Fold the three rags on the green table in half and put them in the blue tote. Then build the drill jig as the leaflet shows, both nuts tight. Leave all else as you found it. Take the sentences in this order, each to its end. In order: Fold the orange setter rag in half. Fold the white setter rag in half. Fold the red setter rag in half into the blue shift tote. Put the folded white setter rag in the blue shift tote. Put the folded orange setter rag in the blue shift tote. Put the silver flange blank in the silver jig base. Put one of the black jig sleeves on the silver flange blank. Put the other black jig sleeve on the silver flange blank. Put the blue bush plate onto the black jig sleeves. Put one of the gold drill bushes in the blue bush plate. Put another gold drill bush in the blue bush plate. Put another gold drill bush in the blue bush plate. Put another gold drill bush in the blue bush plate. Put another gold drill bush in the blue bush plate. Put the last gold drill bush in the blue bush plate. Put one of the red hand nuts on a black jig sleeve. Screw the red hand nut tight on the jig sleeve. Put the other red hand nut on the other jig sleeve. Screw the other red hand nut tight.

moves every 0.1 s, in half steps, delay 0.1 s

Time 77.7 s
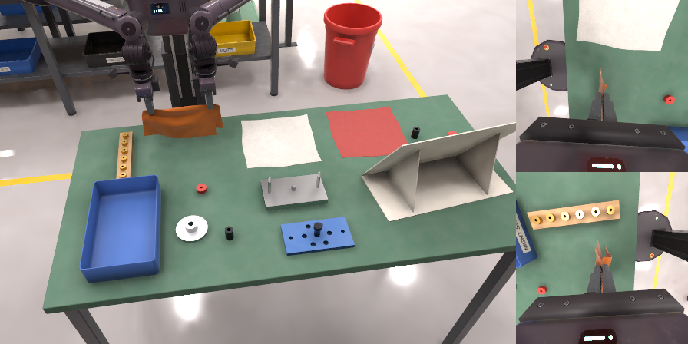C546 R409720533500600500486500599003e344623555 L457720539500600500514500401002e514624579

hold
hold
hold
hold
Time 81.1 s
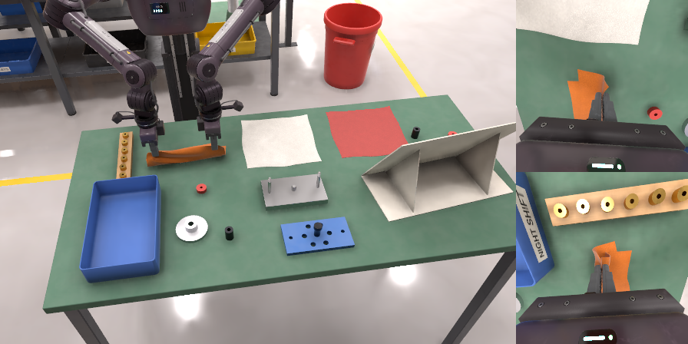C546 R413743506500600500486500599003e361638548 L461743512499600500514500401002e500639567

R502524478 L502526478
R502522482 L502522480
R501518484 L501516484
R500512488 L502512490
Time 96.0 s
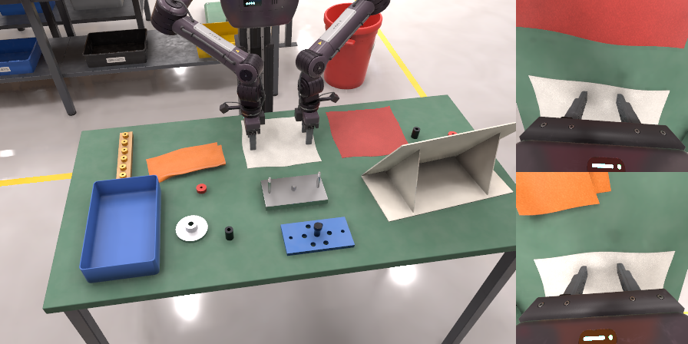C546 R491754532500600500487500599055e432649559 L539754538500600500514500401054e586646581

R500504502
L500504502
R500504502500500500490 L500504502500500502490
R500504502500500500490 L500504502500500502490
R500504502500500500490 L500504502500500500490
hold
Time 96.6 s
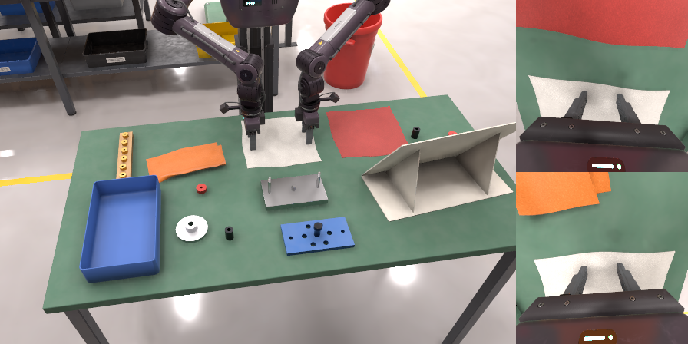C546 R491754532500600500487500599055e432649559 L539754538500600500514500401054e586646581

R500504502500500500490 L500504502500500500490
R499502504500500500490 L502506502500500500490
L502504502500500500490
R500504502 L502504502500500500490
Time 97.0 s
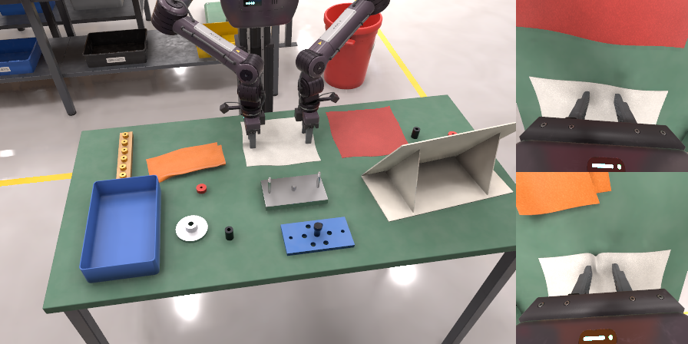C546 R491754532500600500487500599037e432649559 L539754538500600500513500401045e586646581

hold
L499506504
R500504502500500500490 L499506504500500500490
R500504502500500500490 L501506504502500500490
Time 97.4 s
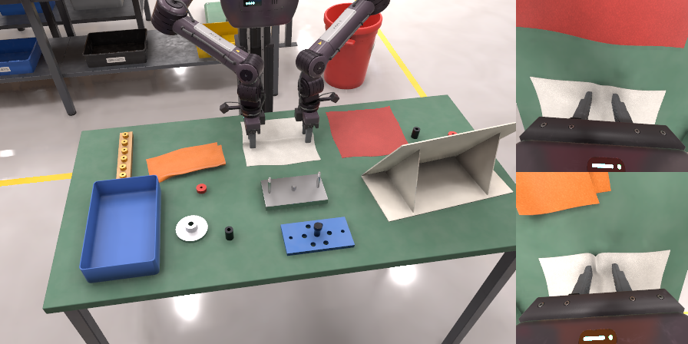C546 R491754532500600500487500599037e432649559 L539754538500600500513500401036e586646581

R500504502500500500490 L502506502502500500490
R500504502500500500490 L499506504500500500490
hold
L501506504
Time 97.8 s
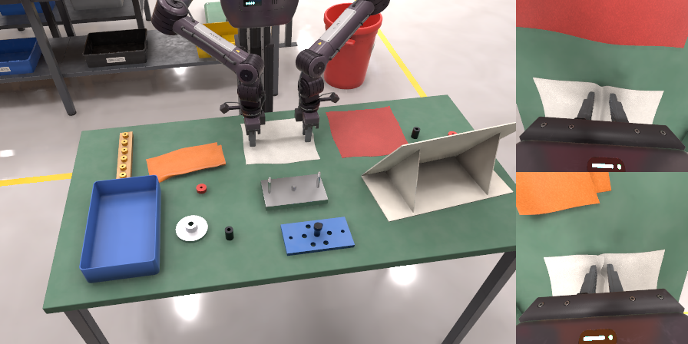C546 R491754532500600500487500599019e432649559 L539754538500600500513500401027e586646581

L502506502
hold
R499504504500500500491 L502506502500498500490
R499504504500500500491 L502506502500498500490
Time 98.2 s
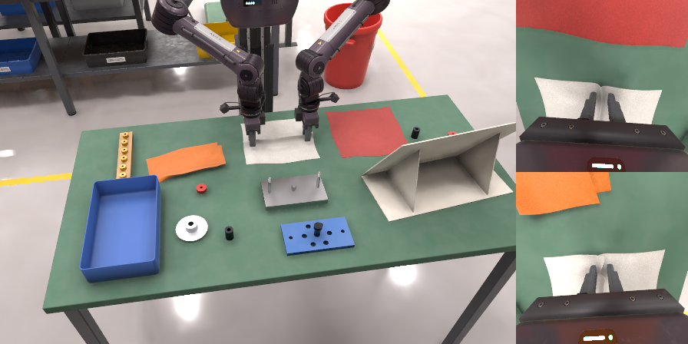C546 R491754532500600500487500599013e432649559 L539754538500600500513500401014e586646581

R497506504500498500495 L501508504502500500494
R497504504500498500495 L501506504502500500494
R497504504500500500495 L501506504500500500500
hold
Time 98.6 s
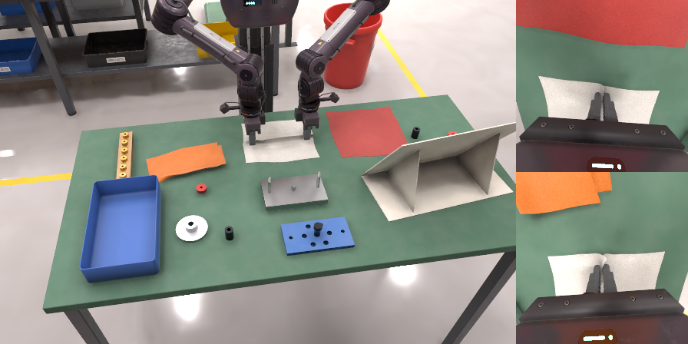C546 R491754532500600499486501599004e432649559 L539754538500600500514500401004e586646581

R497506504 L501508504
hold
R497504504 L501506504
hold
R497506504
hold
hold
R497504504
L501508504
hold
R497506504
L501506504
hold
hold
R497504504
L501508504
hold
R497506504 L501506504
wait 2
R497504504
L502508502
hold
R497506504
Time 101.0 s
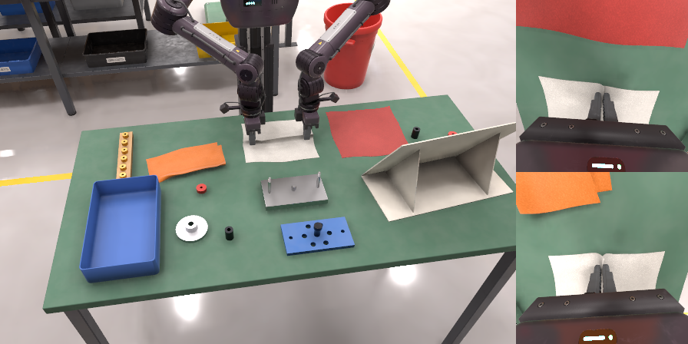C546 R491754532500600499486501599004e432649559 L539754538500600500514500401004e586646581

L501506504
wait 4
R497504504 L502508502
hold
hold
R497506504 L501506504
hold
hold
hold
R497504504 L502508502
hold
L501506504
R497506504
hold
hold
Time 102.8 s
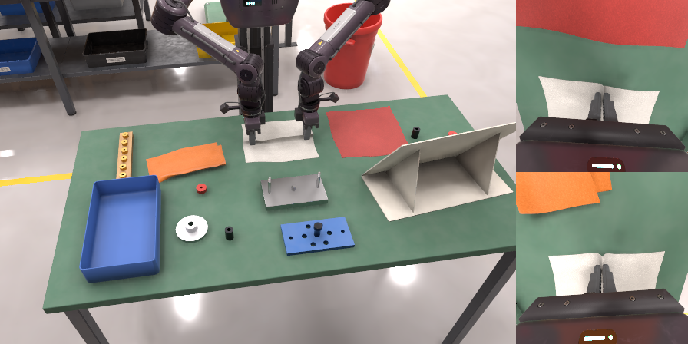C546 R491754532500600499486501599004e432649559 L539754538500600500514500401004e586646581

hold
R497504504 L502508502
hold
hold
R497504504502500500497 L501508504500500500497
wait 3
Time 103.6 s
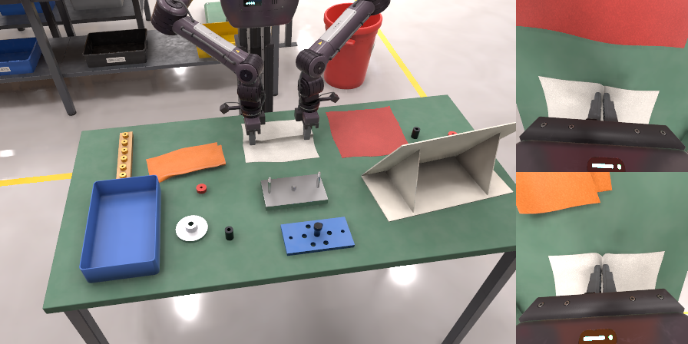C546 R491754532500600500486500599004e432649559 L539754538500600499514499401003e586646581

L502508502
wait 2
R497498504 L502500502
R497490504 L501492504
R497478504 L501480504
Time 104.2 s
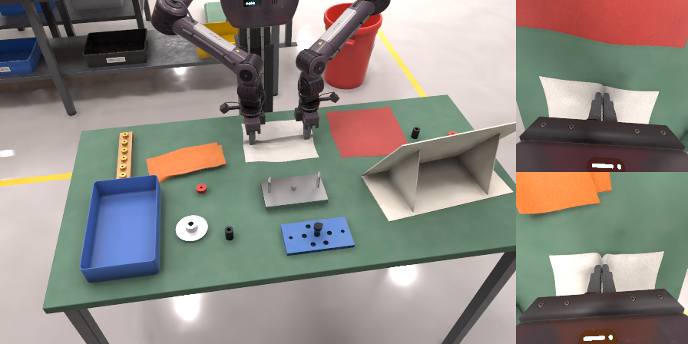C546 R491753532500600500486500599003e432649559 L539754538500600500514500401002e586646581

R498466508 L500468508
R498458512 L500458512
R497454514 L499452514502500500500
R497452516 L501452516
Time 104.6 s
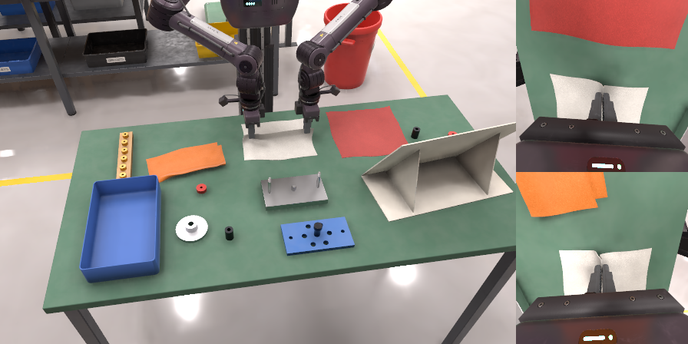C546 R491746533500600500486500599003e429646560 L539746539500600499514499401002e589643583

R496454518 L498454518
R498454520 L498454522
R497456524500502502500e495472505 L497456524e508470510
R497456526e496462507 L497456526e508472510
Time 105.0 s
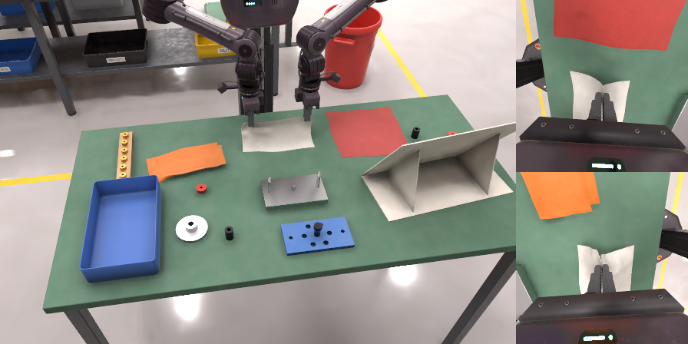C546 R490736537500600500486500599003e426641561 L538736543500600500514500401002e592638585

R497456526e494458509 L497456526
R497458526e494464509 L499458526
R496460528e494462511 L498460528
R495464525e498464512 L497464526e502476509
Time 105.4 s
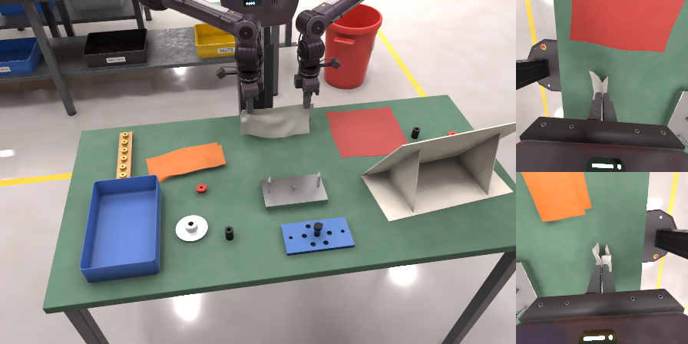C546 R490726542500600500487500599003e424632563 L538727549500600500514500401002e594632588

R496470522e498474510 L498470522e496466509
R498478518 L499478516e494474507
R498486512 L498486512
R498492508 L498492508
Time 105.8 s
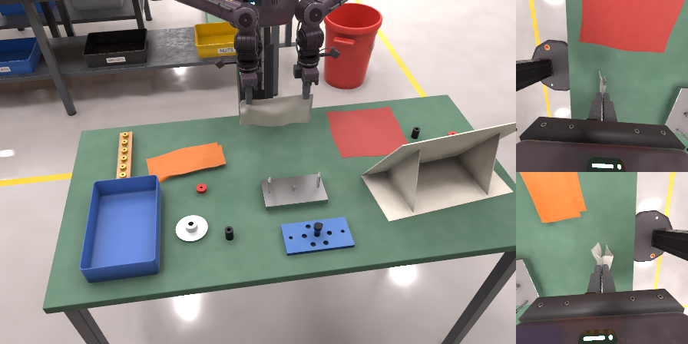C546 R489720546500600500487500599003e423626565 L537721553500600500514500401002e595626591

hold
hold
hold
hold
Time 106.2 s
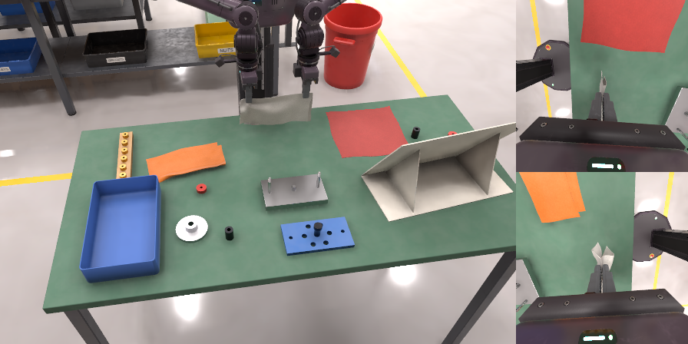C546 R489720547499600500487500599003e422625566 L537720553500600501514501401002e595625591

hold
hold
hold
hold
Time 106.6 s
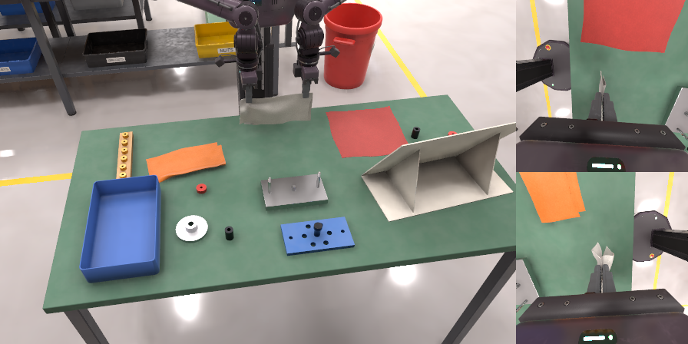C546 R489720547499600500487500599003e422625566 L537720553500600500514501401002e595625591

hold
hold
hold
hold
hold
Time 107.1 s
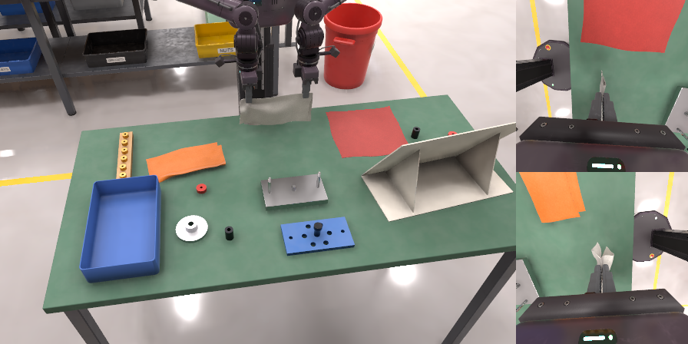C546 R489720547499600500487500599003e422625566 L537720553500600501514501401002e595625591

hold
R501502496 L500502498
R500504490 L502504492
R501506486 L503506486
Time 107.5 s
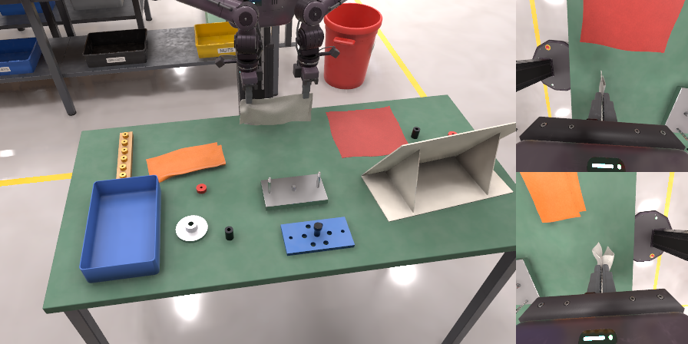C546 R489720546499600500487500599003e423625565 L537721552500600500514501401002e595625591

R502510480 L504508480
R503514474 L505514475
R502516470500500498500 L504518472
R502518470 L504518470
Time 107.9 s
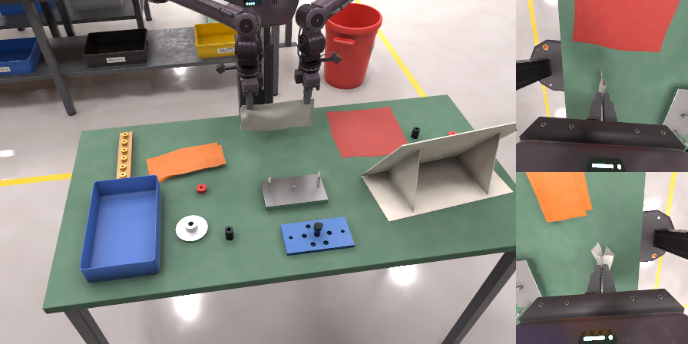C546 R490723540500600500487500599003e425627564 L538723547500600501514501401002e594627589

R502520470 L504518470
R502522472 L506520473498500498500
R504522472 L505522475
R503524474 L503524474
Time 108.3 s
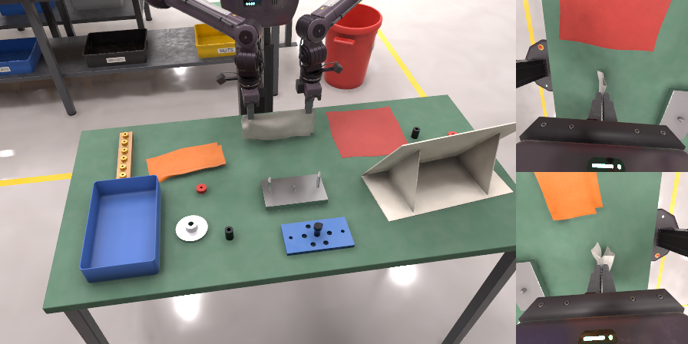C546 R491728533500600501487499599003e427630563 L539728540500600500514500401002e590630586

R501526474 L503526474
R501526474 L505526476
R503526476e530512492 L504526478
R503526476e526514493 L505526476
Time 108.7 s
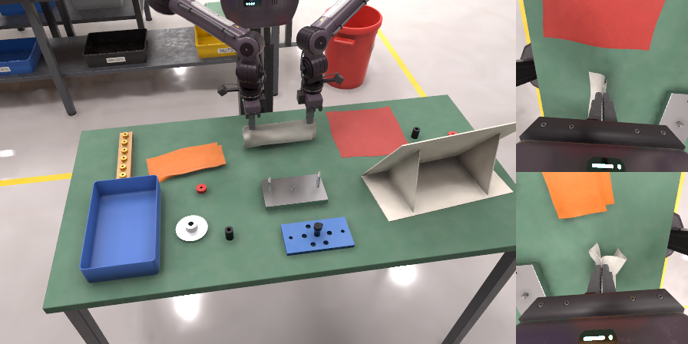C546 R492734527500600501487499599003e431634561 L540734534500600500514500401002e587633584

R503528476e526518493 L503528476
R503528476e526522493 L503526476
R503526476 L505526476
R502526478 L503526476
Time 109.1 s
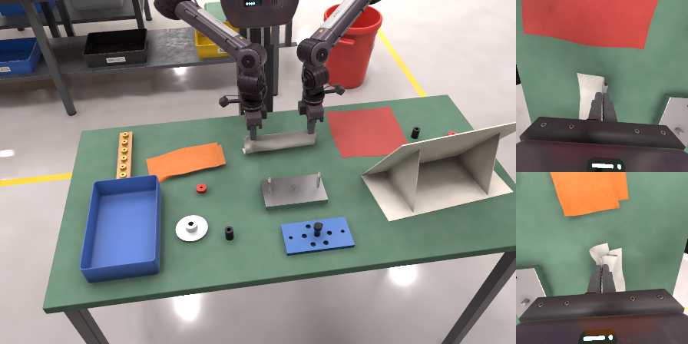C546 R492740521500600501487499599003e436637560 L541740528500600500514500401002e583637581

R503526476 L503528476
R501526476 L505526476
R500526478 L505526476
R502522480498498500500 L502522480
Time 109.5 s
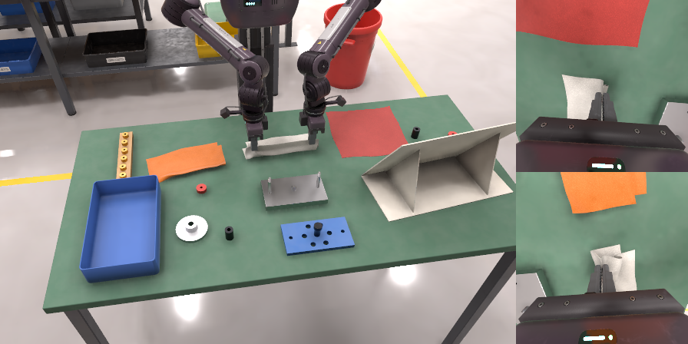C546 R493747515500600501487499599003e441642559 L542747522500600500514500401002e578642578

R501518484 L503518484
R500514488 L502512488
R499510494 L501508494
L502504498
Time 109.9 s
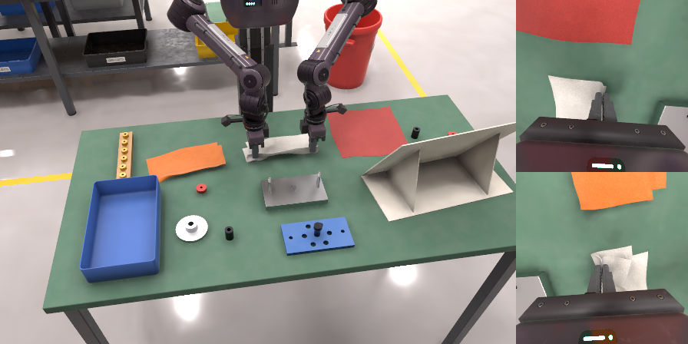C546 R494751511501600500486500599003e445645558 L542751518500600500514500401002e575646577

hold
R498498502
hold
hold
R498498502500502502522
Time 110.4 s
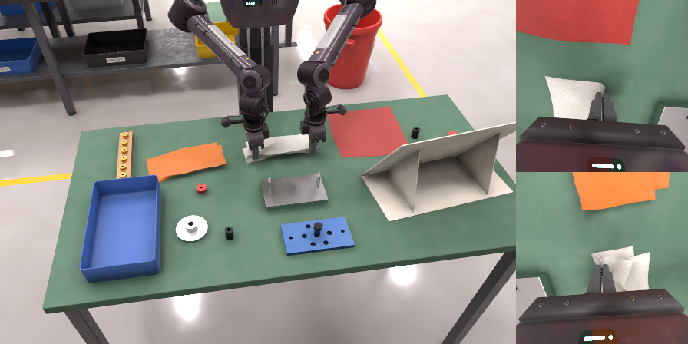C546 R494751511501600500486500599003e446646558 L542751518500600500514500401002e574646577

R498498500
R498498500
R498496500500500502500
R498492500
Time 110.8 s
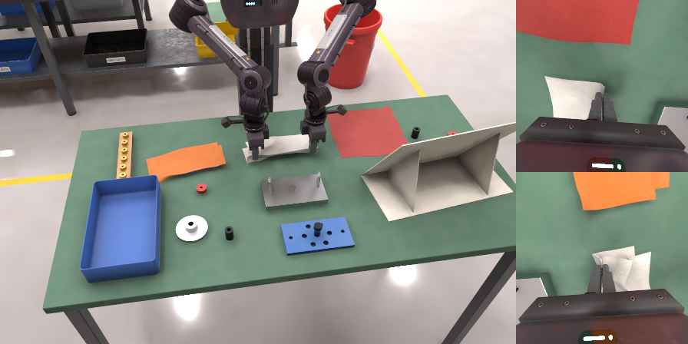C546 R494751511500600500487500599007e446646558 L542751518500600500514500401002e574646577

R500488500
R500484498
R502482498
R502480502
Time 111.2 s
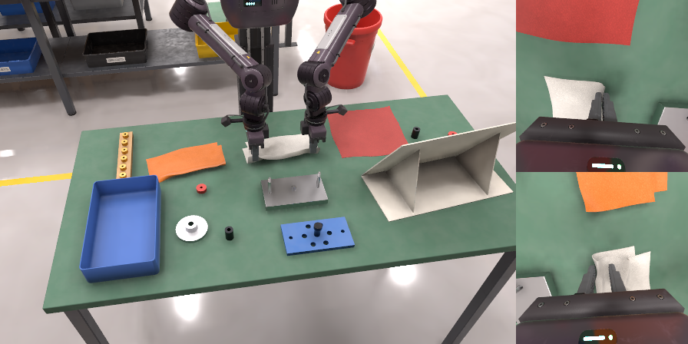C546 R494749510499600500487500599025e447645558 L542751518501600500514500401002e574646577

R500478508
R501480516
R501488525
R500498529
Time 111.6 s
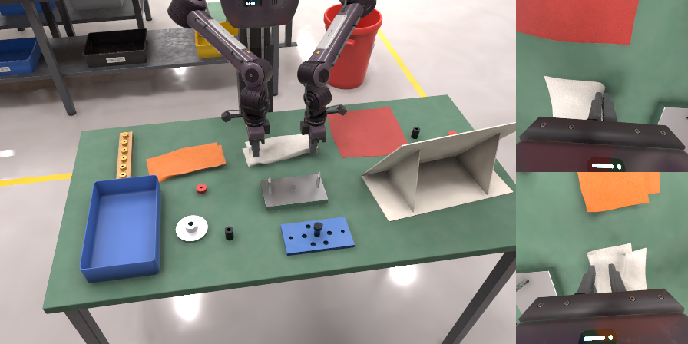C546 R494745511499600500487500599025e445643559 L542751518501600500514500401002e574646577

R500504529
R500504518
R498500508
hold
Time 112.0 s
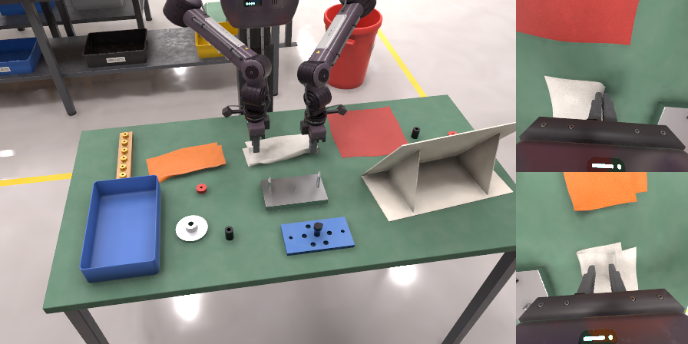C546 R494745516499600500487500599025e442642559 L542751518501600500514500401002e574646577

hold
R500502502500500500497
R500506500500500500494
R500510498
R500514498500500500497
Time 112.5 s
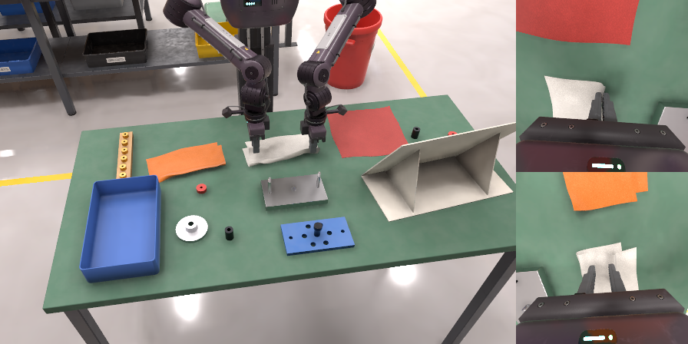C546 R494746515499600500487500599019e443643559 L542751518501600500514500401002e574646577

R500518498
R500520498
R500518500
R500514502
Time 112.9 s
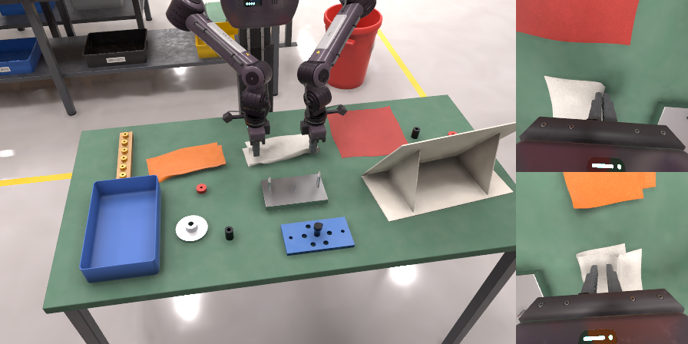C546 R495750514499600500487500599016e445645558 L542751518501600500514500401002e574646577

R500510502
R500506502
R500504502
hold
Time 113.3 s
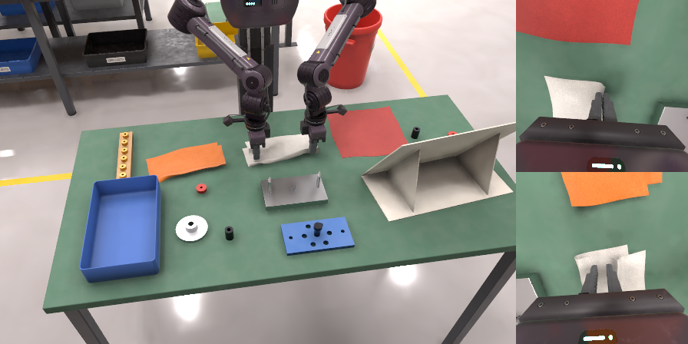C546 R495753514499600500487500599016e445647558 L542751518501600500514500401002e574646577

R499498504500500498497
R499498504500500498509
R498498502
hold
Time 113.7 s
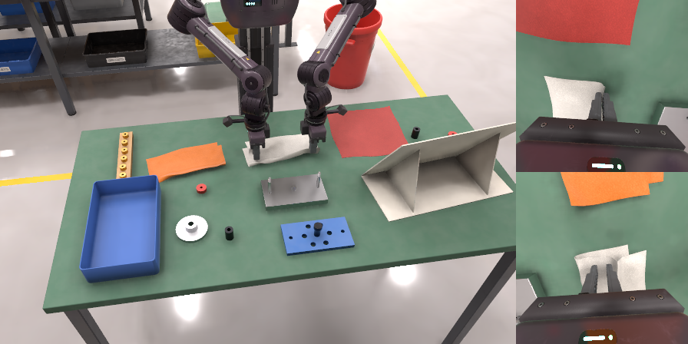C546 R495753514500600500487500599015e445647558 L542751518500600500514500401002e574646577

hold
hold
R499498504
Re512496500
hold
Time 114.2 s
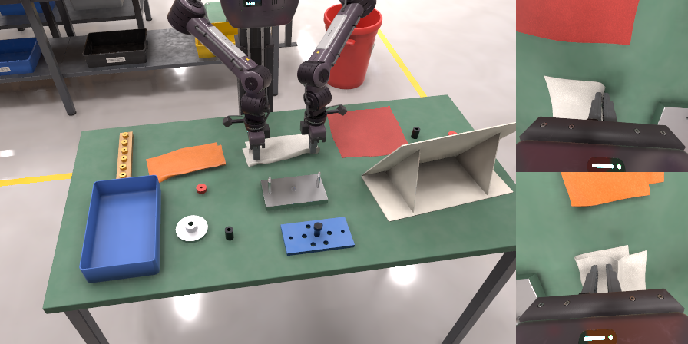C546 R495753514500600500487500599015e445648558 L542751518500600500514500401002e574646577

hold
hold
R500500502
R500502502500498502500
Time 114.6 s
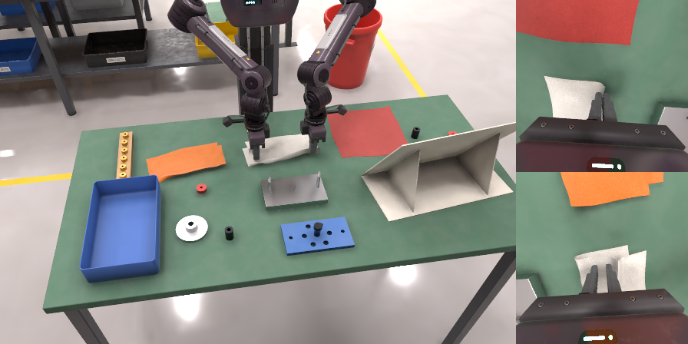C546 R495753514500600500487500599015e445646558 L542751518501600500514500401002e574646577

R499502504
R499504504
hold
hold
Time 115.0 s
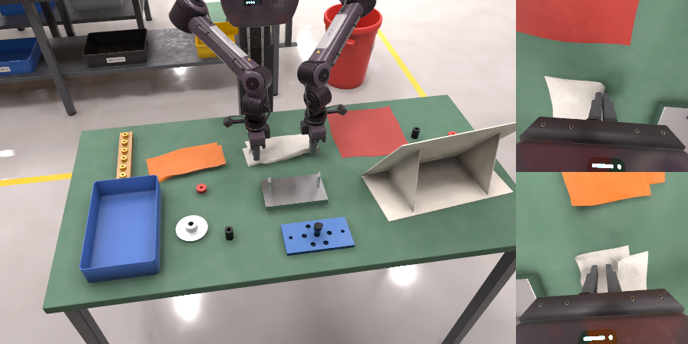C546 R495754514499600500486500599015e446647558 L542751518500600500514500401002e574646577

R500502502
R500502500500498500500
R501502496500496500500
R500502492500496498500
R500502490500496498500
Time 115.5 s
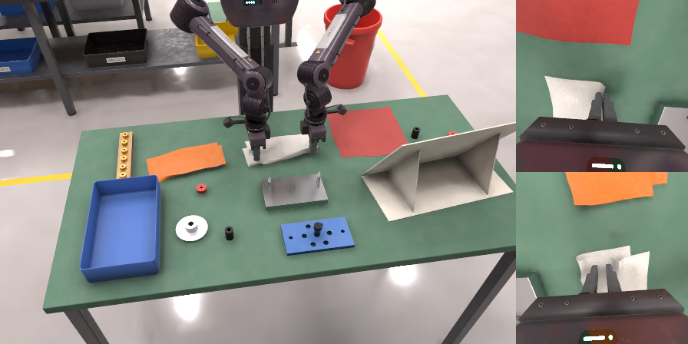C546 R495754513499600500484500599015e447647558 L542751518501600500514500401002e574646577

R500502488498494500500
R501502486498492500500
R501502486500492500500
R501502486500492500500
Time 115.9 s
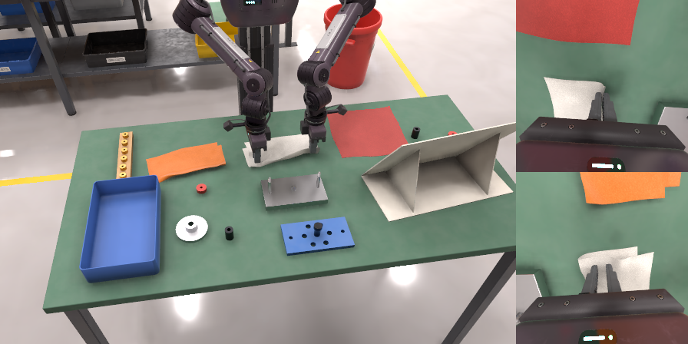C546 R495753510500600500479500598015e449647558 L542751518501600500514500401002e574646577

R501502486500492500500
R501502486498492500500
R501502486498494500500
R501502484498494500500
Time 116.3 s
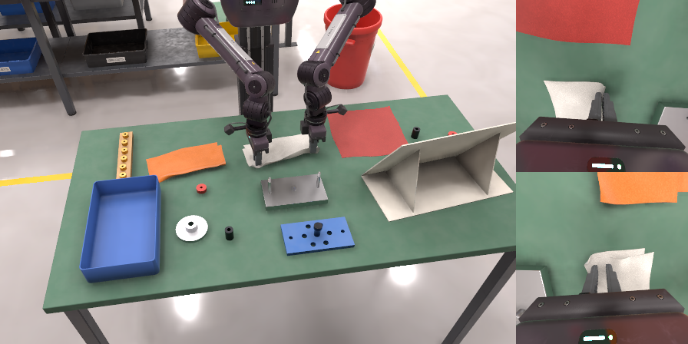C546 R496753507500600500474500596015e452648559 L542751518500600500514500401002e574646577

R501502486500494500500
R500502488500494500500
R500502490498494500500
R501500494
